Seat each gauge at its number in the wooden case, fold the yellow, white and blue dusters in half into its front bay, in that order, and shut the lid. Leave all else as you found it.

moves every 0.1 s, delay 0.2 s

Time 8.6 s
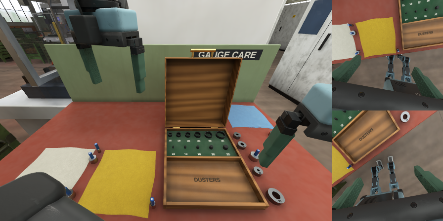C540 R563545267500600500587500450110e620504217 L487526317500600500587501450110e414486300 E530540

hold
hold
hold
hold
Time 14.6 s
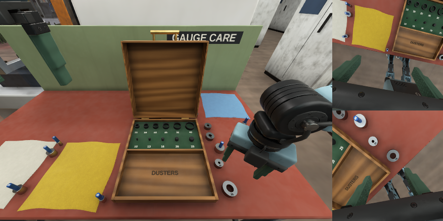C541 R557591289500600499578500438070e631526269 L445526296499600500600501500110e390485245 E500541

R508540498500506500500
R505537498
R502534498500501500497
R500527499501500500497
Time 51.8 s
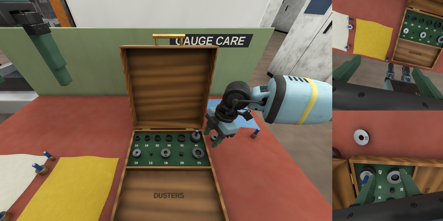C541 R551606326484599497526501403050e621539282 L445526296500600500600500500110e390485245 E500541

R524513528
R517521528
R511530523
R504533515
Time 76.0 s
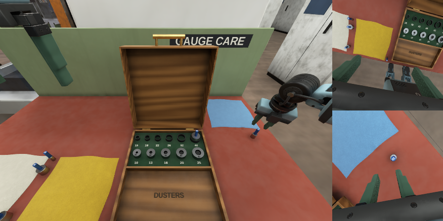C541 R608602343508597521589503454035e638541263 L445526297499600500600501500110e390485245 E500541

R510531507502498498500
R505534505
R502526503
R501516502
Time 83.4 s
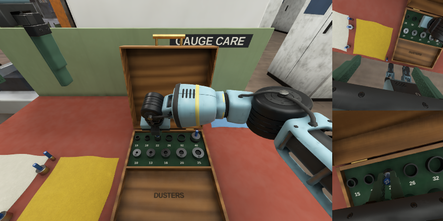C541 R493615339500597526600500500012e565548303 L445526297499600500600501500110e390485246 E500541

hold
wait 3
R500500500500500500516
hold
hold
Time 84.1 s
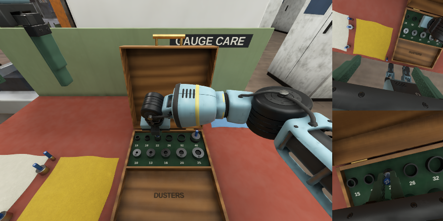C541 R493615339500597526600500500012e565548303 L445526297499600500600501500110e390485245 E500541

hold
hold
hold
R500491497
R501480494500500500503
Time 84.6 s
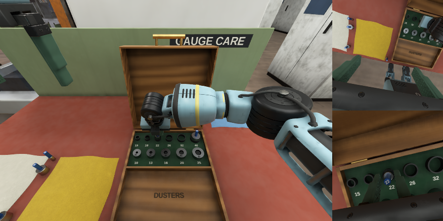C541 R493615339500597526600500500028e565548303 L445526297499600500600501500110e390485245 E500541

R506470490
R512466487500499500500
R524474484500498500500
R535485483500497500500
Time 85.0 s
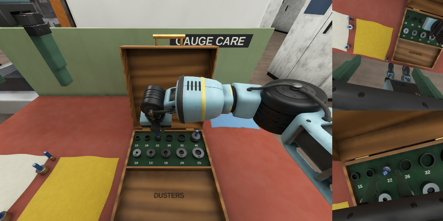C541 R496603335500596526600500500031e570541303 L445526297500600500600500500110e390485245 E500541

R541493483500497500500
R542495484500497500500
R542496483499497499500
R541497483499497499500
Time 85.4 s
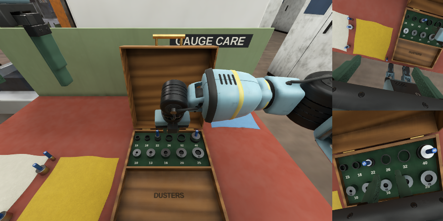C541 R512598328499596527600500505031e589537299 L445526297500600500600500500110e390485245 E500541

R541497483500497500500
R542496484500497500500
R542496484499497500500e540497476
R542496483499497500503e540496472
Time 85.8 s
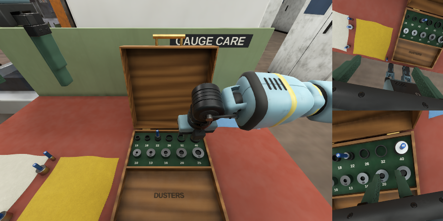C541 R531597321497596527600500510031e608537292 L445526297500600500600500500110e390485245 E500541

R542497483500497499500
R541496484500497499500
R539497485499497500500
R536497486500498500500
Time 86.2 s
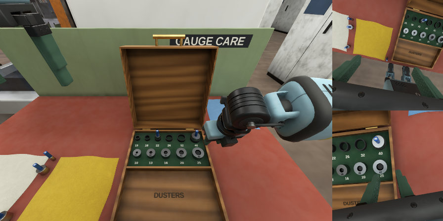C541 R549595313496596526599500514034e625537278 L445526297500600500600500500110e390485246 E500541

R527498489500498499500
R517498493
R508499497
hold
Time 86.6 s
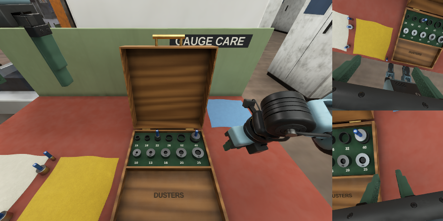C541 R561594309496596526598500518034e635538267 L445526297500600500600500500110e390485246 E500541

hold
hold
L499500500
L497500501501499500500
L493501502501498501500
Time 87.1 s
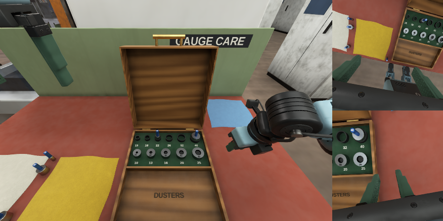C541 R562594308496596526598499517034e636538266 L445526297499600500600501500110e390485245 E500541

L489501503502497501500e497500493
L485501504502496501500e496500490
L481501504503495501500e494501489
L477502505504493502500e493502488
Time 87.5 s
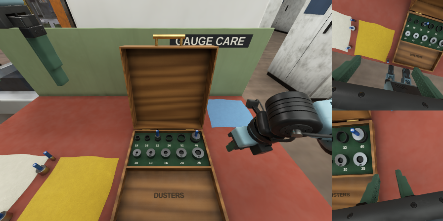C541 R562594308496596526598499517034e636538266 L441526298498600503600502504110e389485243 E500541

L474503505504493502500e492502486
L471504505504492502500e491503484
L468503504504492502500e490504482
L464505503504491502500e489506481
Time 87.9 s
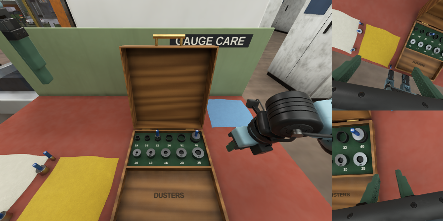C541 R562594308496596526598499517034e636538266 L430528300495600508599503515110e385486237 E500541

L462506502505491502500e488507480
L460508501505490502500e487508479
L458510499504490502500e487510479
L457513498504491501500e487512479
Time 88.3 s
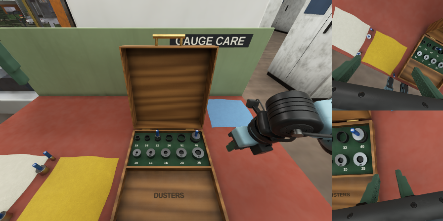C541 R562594308496596526598499517034e636538266 L413531301491599514596504529110e380490228 E500541

L458515497504491501500e487514479
L459517495503491501500e487516480
L460521493503492501500e487518481
L462523493503493501500e487519481
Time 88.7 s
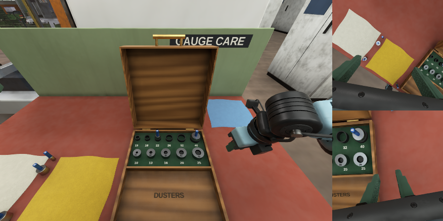C541 R562594308496596526598499517034e636538266 L395537299488598518590503542110e374496219 E500541

L465526493502493500500e488520484
L468529493501494500500e488522486
L472531493501496500500e489523487
L476533494501497500500e489523489
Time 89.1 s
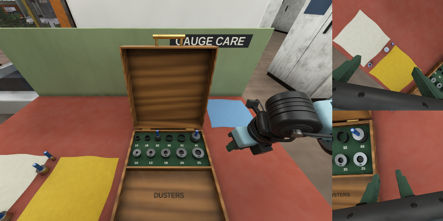C541 R562594308496596526598499517034e636538266 L381547297487597520586501551110e369503213 E500541

L481534495500497499500e490524492
L485534497e490525494
L489536498500500499500e491525496
L493534499501501500500e492524496
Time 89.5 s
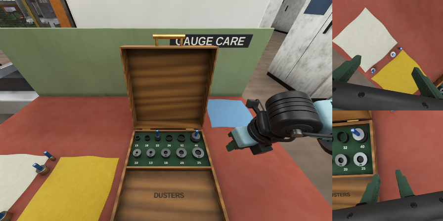C541 R562594308496597526598499517034e636538266 L371564294487597520584500555110e363516208 E500541

L497534501500502500500e493523500
L501533502500503500500e494522503
L503531503500504500500e495520504
L505528504500504500500e495520505
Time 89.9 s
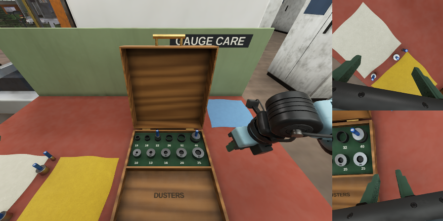C541 R562594308496597526598499517034e636538266 L369579295489597521585499552110e360527207 E500541

L507527505500504500500e496518507
L508524506500504500500e497515508
L509522505500505500500e497515506
L510519505500505500500e497513505
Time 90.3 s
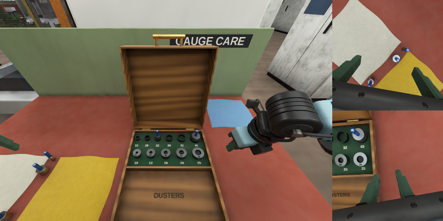C541 R562594308496597526598499517034e636538266 L372590297490597522589499546110e359534210 E500541

L510517505500505501500e498510507
L509516504500504501500e499509507
L509513504501504501500e499508505
L507510504501504501500e499507504
